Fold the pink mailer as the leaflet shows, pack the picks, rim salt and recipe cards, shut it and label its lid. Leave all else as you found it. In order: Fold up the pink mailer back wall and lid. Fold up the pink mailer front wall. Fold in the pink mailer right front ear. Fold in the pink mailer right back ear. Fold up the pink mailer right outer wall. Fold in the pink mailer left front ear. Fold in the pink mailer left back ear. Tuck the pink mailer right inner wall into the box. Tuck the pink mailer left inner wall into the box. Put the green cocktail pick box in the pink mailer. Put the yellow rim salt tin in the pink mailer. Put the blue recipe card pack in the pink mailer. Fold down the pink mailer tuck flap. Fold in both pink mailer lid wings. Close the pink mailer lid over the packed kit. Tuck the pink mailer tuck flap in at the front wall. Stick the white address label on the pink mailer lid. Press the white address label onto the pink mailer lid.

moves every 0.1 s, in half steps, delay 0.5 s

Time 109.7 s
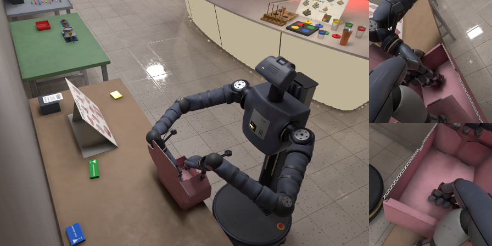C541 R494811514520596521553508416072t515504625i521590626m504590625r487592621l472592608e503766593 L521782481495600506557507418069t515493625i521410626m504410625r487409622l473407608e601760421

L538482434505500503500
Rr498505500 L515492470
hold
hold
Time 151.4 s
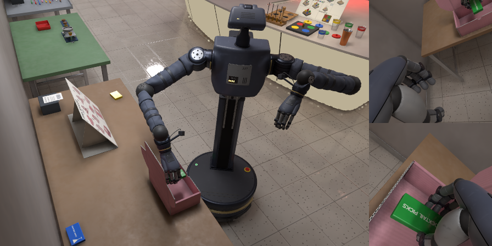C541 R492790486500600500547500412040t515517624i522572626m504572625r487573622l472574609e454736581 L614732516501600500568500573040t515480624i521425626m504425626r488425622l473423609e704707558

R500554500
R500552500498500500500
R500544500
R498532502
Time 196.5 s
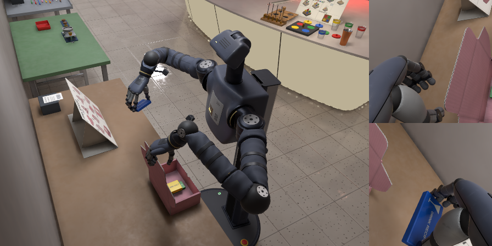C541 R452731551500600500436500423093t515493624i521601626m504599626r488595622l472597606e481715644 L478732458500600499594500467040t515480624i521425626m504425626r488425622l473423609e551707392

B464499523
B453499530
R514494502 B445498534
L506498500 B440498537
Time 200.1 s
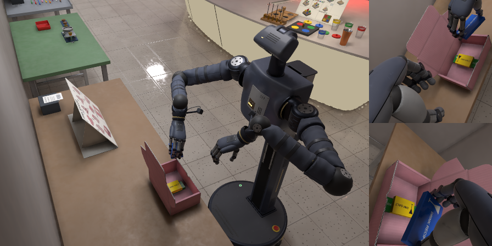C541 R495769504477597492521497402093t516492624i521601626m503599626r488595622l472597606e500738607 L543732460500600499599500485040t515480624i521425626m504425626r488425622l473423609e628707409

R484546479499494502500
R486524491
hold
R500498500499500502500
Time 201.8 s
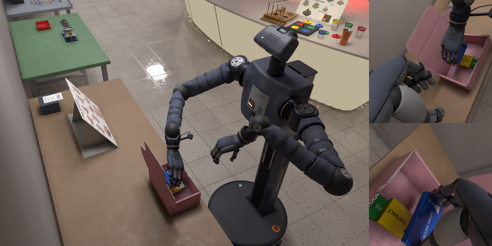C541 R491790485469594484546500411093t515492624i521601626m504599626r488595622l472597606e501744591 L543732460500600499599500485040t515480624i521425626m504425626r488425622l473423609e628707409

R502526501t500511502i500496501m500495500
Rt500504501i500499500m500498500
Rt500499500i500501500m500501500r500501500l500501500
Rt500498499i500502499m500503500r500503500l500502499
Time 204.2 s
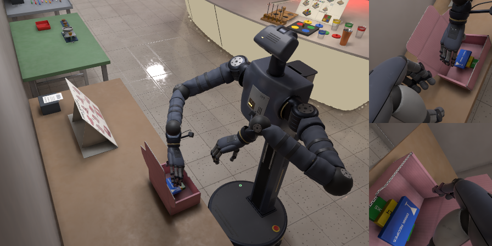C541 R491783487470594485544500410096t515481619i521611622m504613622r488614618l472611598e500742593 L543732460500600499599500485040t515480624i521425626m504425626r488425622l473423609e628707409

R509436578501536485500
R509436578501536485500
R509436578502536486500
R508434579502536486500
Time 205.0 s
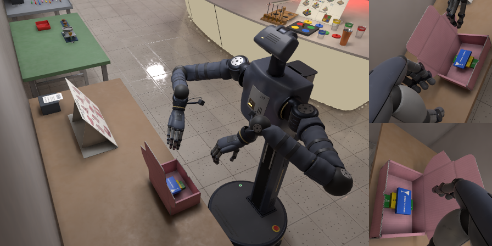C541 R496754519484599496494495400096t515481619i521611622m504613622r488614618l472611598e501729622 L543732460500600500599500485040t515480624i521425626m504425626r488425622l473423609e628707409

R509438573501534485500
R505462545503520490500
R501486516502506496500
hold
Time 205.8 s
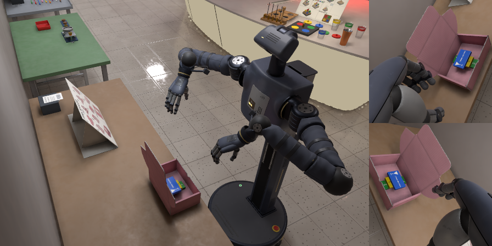C541 R499731547500600500452500412096t515481619i521611622m504613622r488614618l472611598e509715642 L543732460500600499599500485040t515480624i521425626m504425626r488425622l473423609e628707409

R500512500e501506503 L500512500e500512500
R500526500e501522503 L500526500e500526500
R500536500e498538499 L500538500e500540500
R498548499e500546500 L500548500e500546500
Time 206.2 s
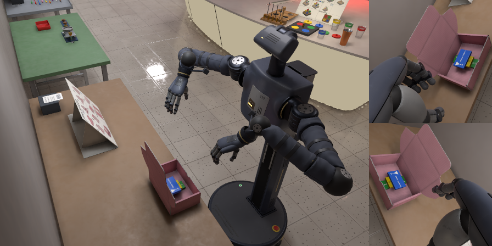C541 R499731547500600500453500412096t515481619i521611622m504613622r488614618l472611598e509715642 L543732460500600499599500485040t515480624i521425626m504425626r488425622l473423609e628707409

R500556500e502550501 L500556500e502550501
R500556500e503550504 L500556500e503550499
R500548500e502546501 L500548500e500548500
R500540500e500538500 L500538500e500540500
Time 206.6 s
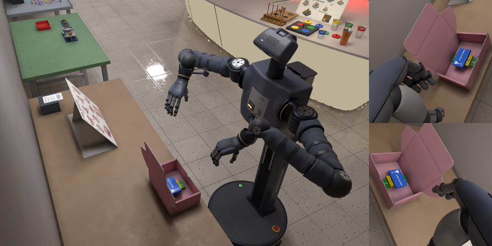C541 R499737547500600500453500412096t515481619i521611622m504613622r488614618l472611598e509720642 L543737460500600499599500485040t515480624i521425626m504425626r488425622l473423609e628712409

R502538501e498538499 L500538500e500538500
R502542501e500544500 L500542500e500542500
R500542500e498544499 L500542500e500544500
R500544500e500544500 L500544500e500544500
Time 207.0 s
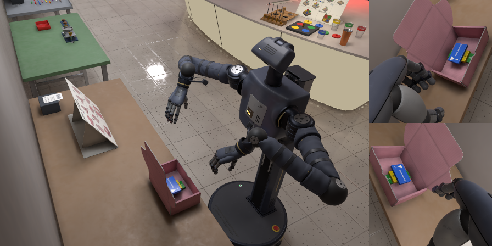C541 R499748547500600500453500412096t515481619i521611622m504613622r488614618l472611598e510730643 L543749460500600499599500485040t515480624i521425626m504425626r488425622l473423609e629723410

R500544500e500544500 L500544500e500544500
R500542500e498544499 L500542500e500544500
R500538500e497542496 L500538500e500544500
R500530500e495538496 L500530500e497540501
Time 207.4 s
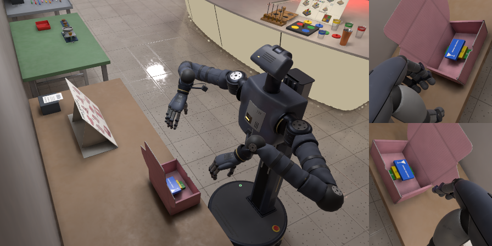C541 R499757547500600500453500412096t515481619i521611622m504613622r488614618l472611598e510739643 L543758460500600499599500485040t515480624i521425626m504425626r488425622l473423609e629732410

R500518500e497524496 L500516500e499524502
hold
hold
hold
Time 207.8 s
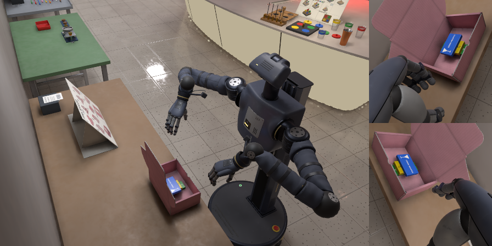C541 R499766547500600500453500412096t515481619i521611622m504613622r488614618l472611598e510749643 L543767460500600499599500485040t515480624i521425626m504425626r488425622l473423609e628741410

hold
L500502500
R495490487496504505500t500507504i500488503m500492503r500493504l500489507
R482472458486508511500t500511505i500483503m500487503r500489504l500486508
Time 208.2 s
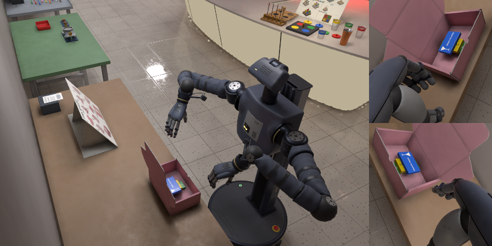C541 R499768547500600500453500412096t515481619i521611622m504613622r488614618l472611598e509752642 L543769460500600499599500485040t515480624i521425626m504425626r488425622l473423609e628744409

R474458434478510518500t500512504m500488503r500488503l500488507
R471454426474510521500t500512502i500492499m500491501r500489501
R470454428474512521500i500491499m500487500r500487500
R471454431474512521500t500503500i500488500m500488500r500488500l501493503
R472454429474512521500t500503500i500487500m500488500r500488500l501490503
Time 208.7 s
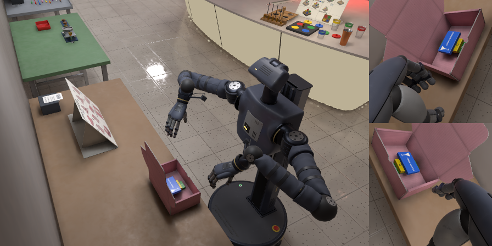C541 R498767545498600498451497413096t515484621i521603625m504609624r488610620l472605602e507752639 L543769460500600499599500485040t515480624i521425626m504425626r488425622l473423609e628744409

R472454429474512521500t500511500i500487500m500488500r500488500l500489502
R472456429474512521500t500512500i500488500m500488500r500488500l500488501
R474456430474512521500t500511500i500495500m500488500r500488500l500488500
R474456430474512521500t500511500i500495500m500489500r500489500l500488500
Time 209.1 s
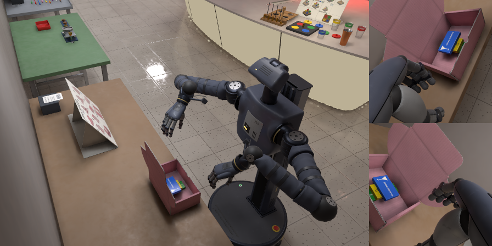C541 R491757528482596480446474420078t515498624i521588625m504593625r488594622l472597606e501753627 L543769460500600499599500485040t515480624i521425626m504425626r488425622l473423609e628744409

R474456430474512521500t500511500m500495500r500495500l500496500
R474458430474512521500t500511500m500496500r500496500l500496500
R474458430474512521500t500502500i500498500e493508437
R471464431477510520500t501512498i500493499m500495499l500498500
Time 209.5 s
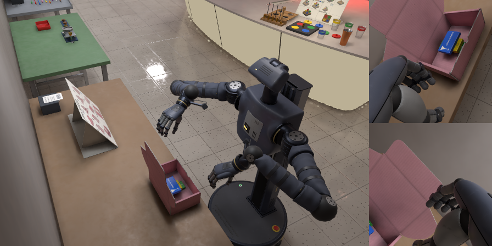C541 R484747512466587465445451432053t515508625i521572625m504578625r488579622l473582609e496755613 L543769460500600499599500485040t515480624i521425626m504425626r488425622l473423609e628744409

R468470433481508517500t500502500i500499500m500499500
R464482436486506511500t500513498i500496499m500497499
R460492441t499499501i500504501m500502501
R462504451
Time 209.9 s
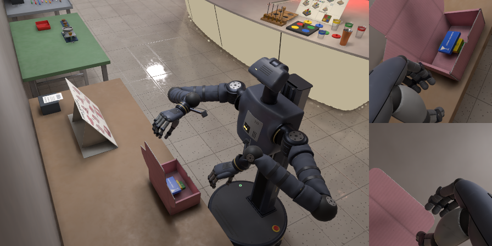C541 R478737496450573454448432448035t515520625i521569625m504570625r488571622l473573609e494756598 L543769460500600499599500485040t515480624i521425626m504425626r488425622l473423609e628744409

R470516466
R481524480m500501500e503508490
R493528492t500499500e502510501
R505524503496500503500
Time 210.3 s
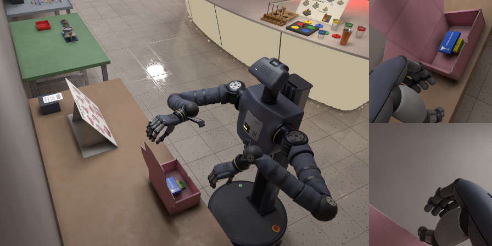C541 R470731482441562448453422459023t515528624i521565625m504567625r488570622l473572609e494758586 L543769460500600499599500485040t515480624i521425626m504425626r488425622l473423609e628744409

R523516513491500509500
R534510521488500516500
R543514525483500521500
R548522525480500524500t500495501
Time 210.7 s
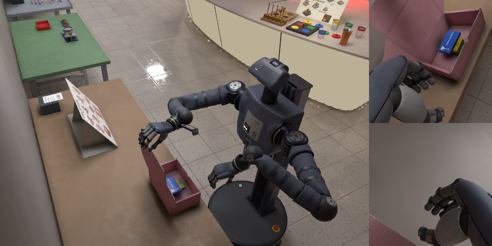C541 R465734475441562448453421459029t515525625i521569626m504569626r488570622l473572609e494759582 L543769460500600499599500485040t515480624i521425626m504425626r488425622l473423609e628744409

R548532525479500525500e524568529
R544544523480500524500t501488502e527568531
R537556520481500522500t500483502e533570529
R527566513486500515500t501477504e533566525
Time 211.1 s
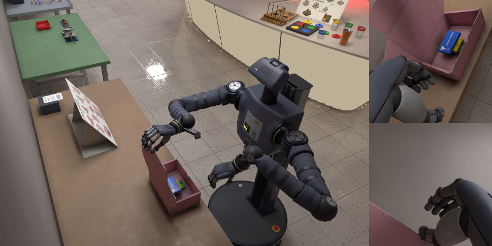C541 R470737478436552444461415465026t515529624i521569626m504569625r488570622l473572609e496767587 L543769460500600499599500485040t515480624i521425626m504425626r488425622l473423609e628744409

R513576504494500508500t500470505e530554521
R501570498e524538516
R498552499501500498500t499500500
R496546498506500492500t499508500
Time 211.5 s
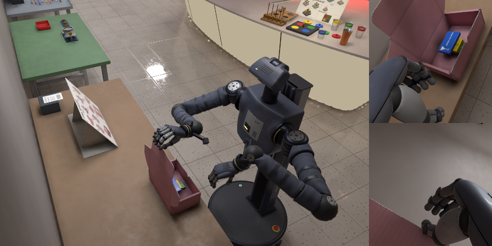C541 R480740484428529437478404481013t515541621i521569626m504569625r488570622l473572609e501781592 L543769460500600499599500485040t515480624i521425626m504425626r488425622l473423609e628744409

R488544492513500486500
R485538490514500485500t500505500
R491520496
hold
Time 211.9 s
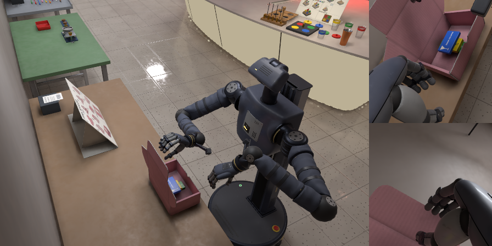C541 R483753485426523436483403485040t516514625i521569626m504569625r488570622l473572609e506789596 L543769460500600500599500485040t515480624i521425626m504425626r488425622l473423609e628744409

hold
hold
hold
hold
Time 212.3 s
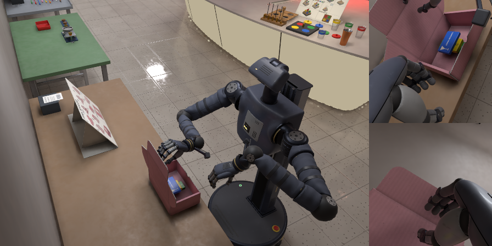C541 R481762483429534438474406478031t515523625i521569626m504569625r488570622l473572609e507790596 L543769460500600499599500485040t515480624i521425626m504425626r488425622l473423609e628744409

hold
hold
hold
R503492508
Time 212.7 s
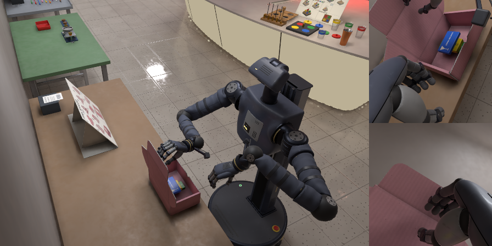C541 R481762484429534438474406477031t515524625i521569626m504569625r488570622l473572609e507790596 L543769460500600499599500485040t515480624i521425626m504425626r488425622l473423609e628744409

R513474524501498498500e489482519
R519466543506496492500
R521472557514492485500
R523482564518488480500
R522486566521486479500
R517490553518490482500
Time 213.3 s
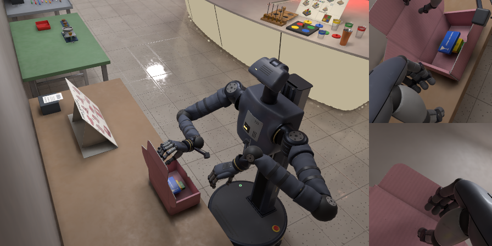C541 R481762484429534438474406477031t515524625i521569626m504569625r488570622l473572609e507790597 L543769460500600499599500485040t515480624i521425626m504425626r488425622l473423609e628744409

R509496527e494466531
R505500504504498497500e497486510
hold
hold
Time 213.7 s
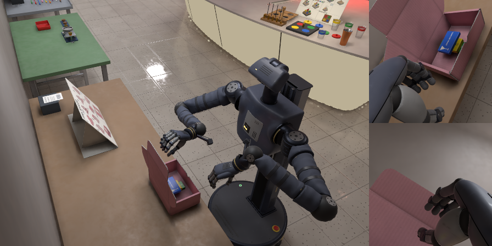C541 R487756497438549438465413466031t515524625i521569626m504569625r488570622l473572609e503779612 L543769460500600499599500485040t515480624i521425626m504425626r488425622l473423609e628744409

R489466481496504503500
R478432463495508506500
R474420452495510506500e470468428
R474422452496510505500e473458427
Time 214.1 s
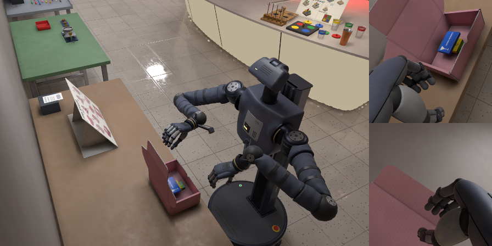C541 R489756502444556439462417459031t515524625i521569626m504569625r488570622l473572609e502774616 L543769460500600499599500485040t515480624i521425626m504425626r488425622l473423609e628744409

R473424454495508506500
R471434455495508506500
R464458456
R460484454
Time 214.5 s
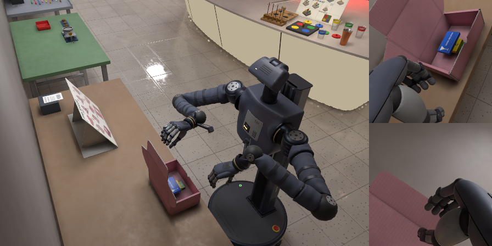C541 R485747497440553440463415462031t515524625i521569626m504569625r488570622l473572609e498771605 L543769460500600499599500485040t515480624i521425626m504425626r488425622l473423609e628744409

R456498457e500496473
R461504461e501494476
R475512474
R487520485
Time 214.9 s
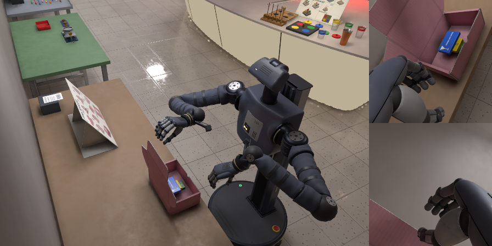C541 R479732487435549442463413467031t515524625i521569626m504569625r488570622l473572609e495764591 L543769460500600499599500485040t515480624i521425626m504425626r488425622l473423609e628744409

R495522496
R500520500
R499512502
R500504500
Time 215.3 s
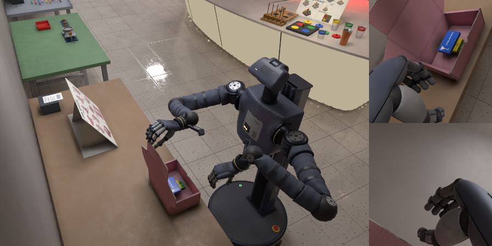C541 R470731478435549442463413467031t515524625i521569626m504569625r488570622l473572609e495763586 L543769460500600499599500485040t515480624i521425626m504425626r488425622l473423609e628744409

Rt500500499
hold
hold
hold
